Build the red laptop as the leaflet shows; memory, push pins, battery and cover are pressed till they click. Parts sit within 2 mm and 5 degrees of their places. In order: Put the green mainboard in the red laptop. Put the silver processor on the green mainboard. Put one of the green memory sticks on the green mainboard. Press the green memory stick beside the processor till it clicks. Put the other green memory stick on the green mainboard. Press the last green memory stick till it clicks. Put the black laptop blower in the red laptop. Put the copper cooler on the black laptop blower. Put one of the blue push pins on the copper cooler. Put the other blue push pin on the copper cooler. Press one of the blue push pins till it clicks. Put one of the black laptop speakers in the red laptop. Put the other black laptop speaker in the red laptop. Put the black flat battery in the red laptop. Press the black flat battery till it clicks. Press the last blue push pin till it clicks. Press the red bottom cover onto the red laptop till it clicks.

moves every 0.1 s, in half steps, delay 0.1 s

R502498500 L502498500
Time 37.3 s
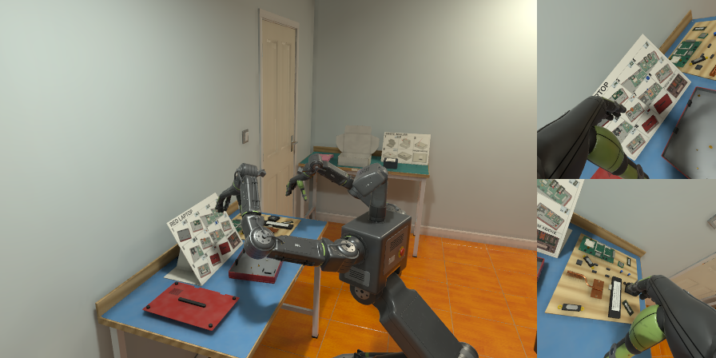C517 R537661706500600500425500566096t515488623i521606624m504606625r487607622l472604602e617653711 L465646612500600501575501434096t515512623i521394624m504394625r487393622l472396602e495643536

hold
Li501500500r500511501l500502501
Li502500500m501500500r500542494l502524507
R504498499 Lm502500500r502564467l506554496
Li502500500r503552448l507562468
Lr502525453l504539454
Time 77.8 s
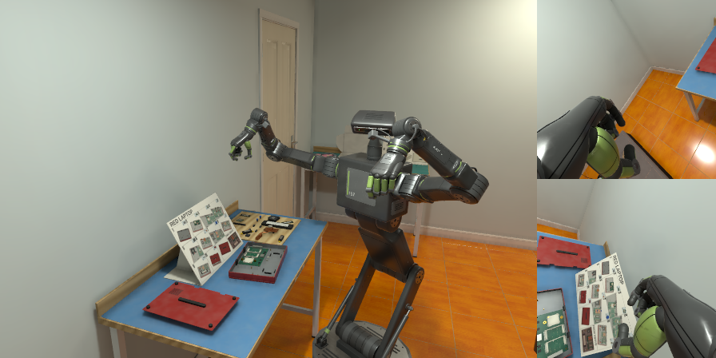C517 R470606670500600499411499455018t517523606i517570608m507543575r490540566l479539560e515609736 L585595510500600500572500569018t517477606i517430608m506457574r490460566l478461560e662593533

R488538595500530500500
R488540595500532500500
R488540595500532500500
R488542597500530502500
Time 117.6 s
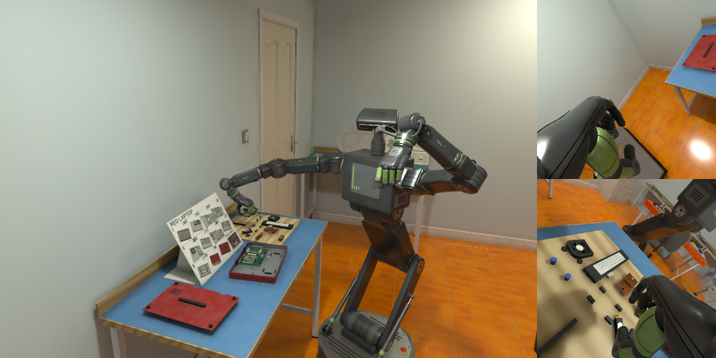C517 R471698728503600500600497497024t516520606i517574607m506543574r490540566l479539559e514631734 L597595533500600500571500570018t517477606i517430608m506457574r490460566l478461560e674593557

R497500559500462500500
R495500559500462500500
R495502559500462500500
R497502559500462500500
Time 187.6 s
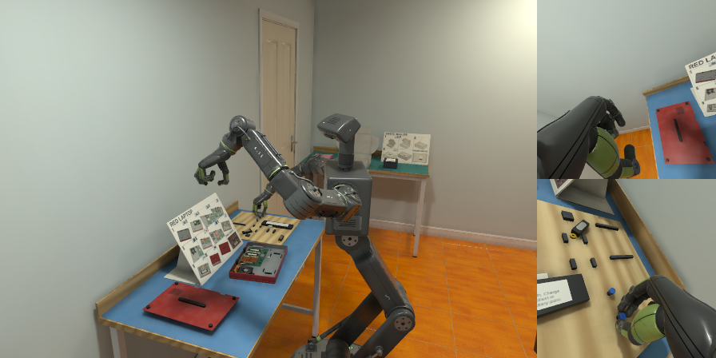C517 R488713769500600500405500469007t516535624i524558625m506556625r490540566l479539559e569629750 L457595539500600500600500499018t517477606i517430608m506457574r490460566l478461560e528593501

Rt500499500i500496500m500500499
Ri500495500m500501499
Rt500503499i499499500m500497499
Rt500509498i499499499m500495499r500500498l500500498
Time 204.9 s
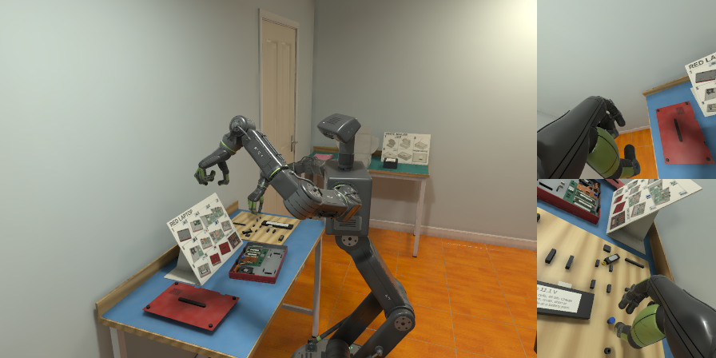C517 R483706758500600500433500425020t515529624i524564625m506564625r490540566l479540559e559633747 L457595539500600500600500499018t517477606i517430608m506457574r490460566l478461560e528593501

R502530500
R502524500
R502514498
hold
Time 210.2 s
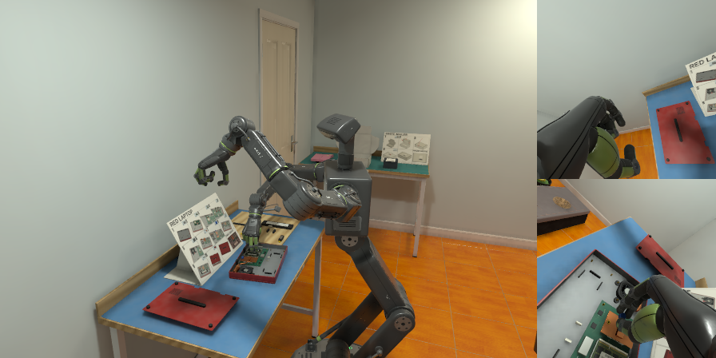C517 R487700636500600501478500403004t515536624i524555626m507555625r490542558l479542552e524635725 L457595538500600500600500499018t517477606i517430608m506457574r490460566l478461560e528593501

hold
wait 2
R503498504
R503500506
hold
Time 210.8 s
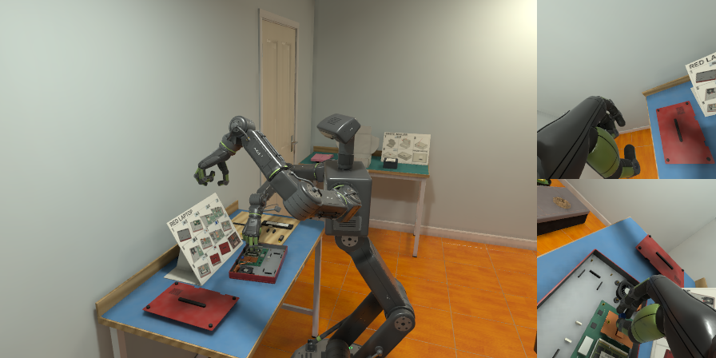C517 R486700636500600500478500403004t515536624i524555626m507555625r490542558l479542552e525635725 L457595538500600500600500499018t517477606i517430608m506457574r490460566l478461560e528593501

R502498502
hold
R502500502
R505508503
R507520503
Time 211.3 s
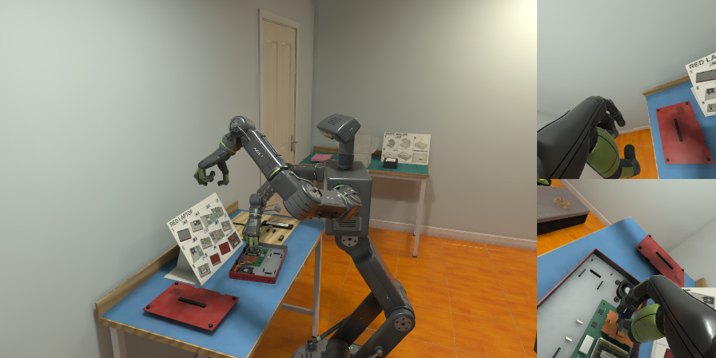C517 R487701637500600500478500403004t515536624i524555626m507555625r490542558l479542552e525635725 L457595538500600500600500499018t517477606i517430608m506457574r490460566l478461560e528593501

R509528505498500500500e502510498
R509530505
R503526504
R500520500
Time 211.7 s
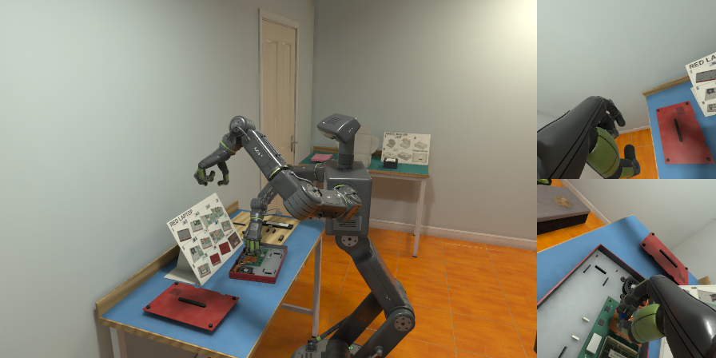C517 R488706637500600500478500403004t515536624i524555626m507555625r490542558l479542552e525637725 L457595538500600500600500499018t517477606i517430608m506457574r490460566l478461560e528593501

R500510498
R502502500
hold
R502498502
hold
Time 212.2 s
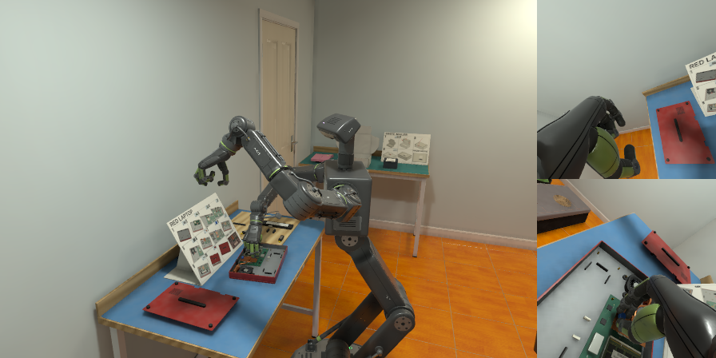C517 R487709637500600500478500403004t515536624i524555626m507555625r490542558l479542552e525639725 L457595538500600500600500499018t517477606i517430608m506457574r490460566l478461560e528593501

R500500500
R498502498
R498502498
R500502500
hold
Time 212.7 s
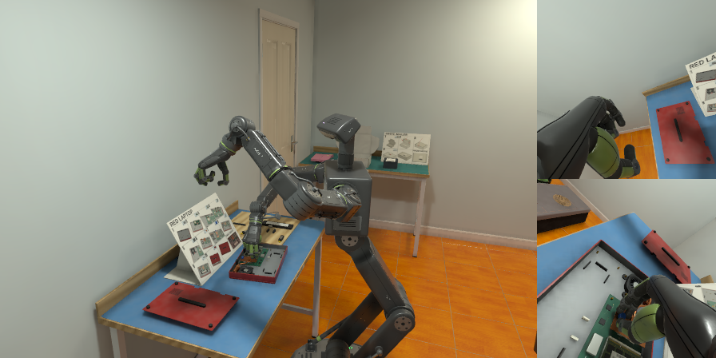C517 R487709636500600500478500403004t515536624i524555626m507555625r490542558l479542552e525639724 L457595538500600500600500499018t517477606i517430608m506457574r490460566l478461560e528593501

R502502500
R500502500
R500502500
hold
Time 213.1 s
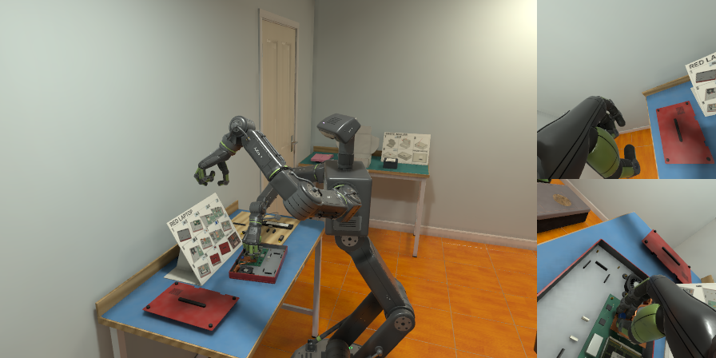C517 R486710636500600500478500403004t515536624i524555626m507555625r490542558l479542552e525639724 L457595538500600500600500499018t517477606i517430608m506457574r490460566l478461560e528593501

R502502502
hold
R502502502
hold
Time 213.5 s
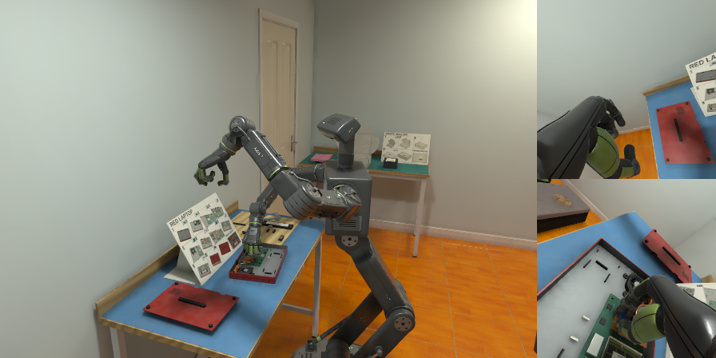C517 R486711636500600500478499403004t515536624i524555626m507555625r490542558l479542552e525640724 L457595538500600500600500499018t517477606i517430608m506457574r490460566l478461560e528593501

hold
hold
Rt501503499i499498499m500498499
Rt500499500i500499500m500499500
Rt500498500i500502500m500502500
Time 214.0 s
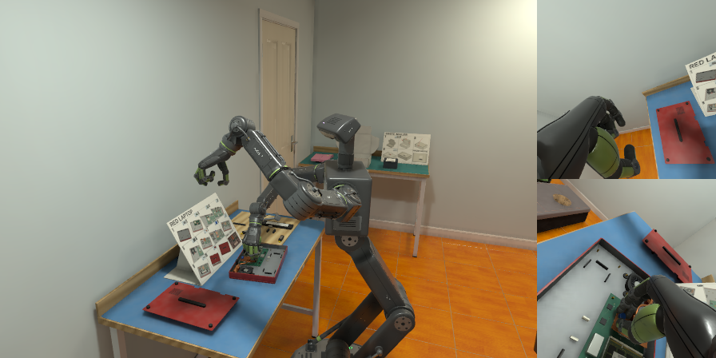C517 R486711636500600500478500403005t515535624i524556626m507555625r490542558l479542552e524640723 L457595538500600500600500499018t517477606i517430608m506457574r490460566l478461560e528593501

Rt500496500i500504500m500505500
Ri500504500
Rt500498500i500504500m500504500
Rt500501500i500503500m500503500r500498503l500498503
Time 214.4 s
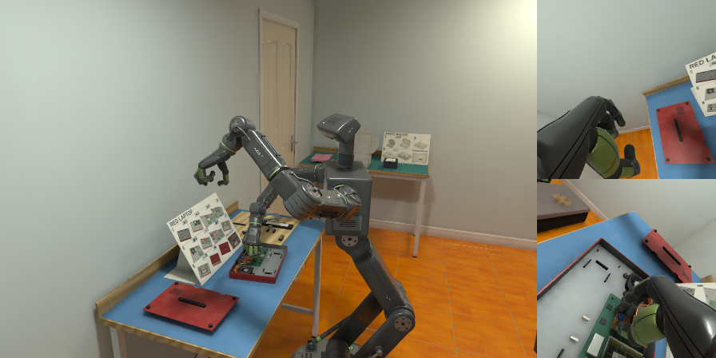C517 R486711636500600500478500403013t515532624i524560626m507560625r490542558l479542552e524640723 L457595538500600500600500499018t517477606i517430608m506457574r490460566l478461560e528593501

Rt500501500r500497504l500499503
R502496502r500499506l500498505
R502490502
R502484502r500501503l501499504
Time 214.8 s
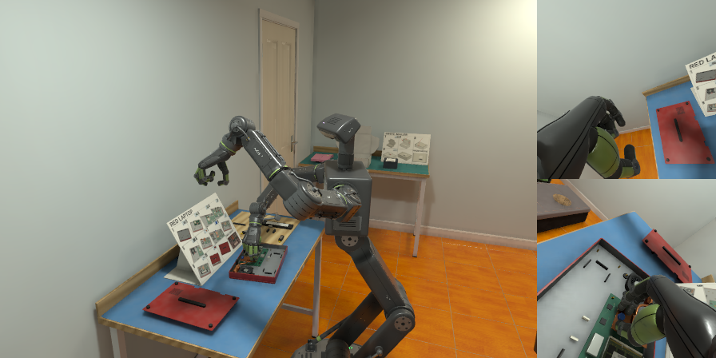C517 R486710636500600500478500403014t515532624i524561626m507562625r490540563l478539557e525640724 L457595538500600500600500499018t517477606i517430608m506457574r490460566l478461560e528593501

R502480502r500500502l500500502
R502484502r500500502
R502490500l500500501
hold
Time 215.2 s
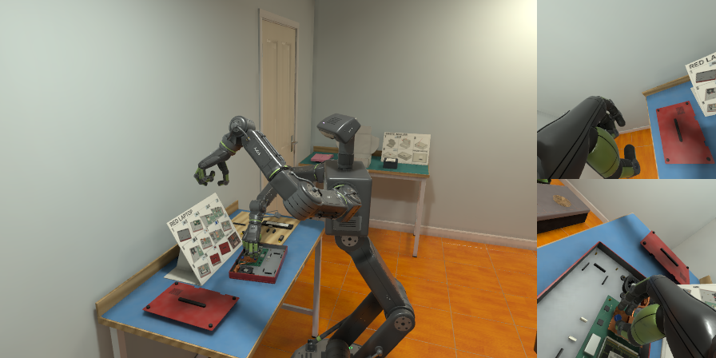C517 R486707636500600500477500403014t515532624i524561626m507562625r490540566l478539559e525638724 L457595538500600500600500499018t517477606i517430608m506457574r490460566l478461560e528593501

hold
hold
R507500507
R512500514
R515502516
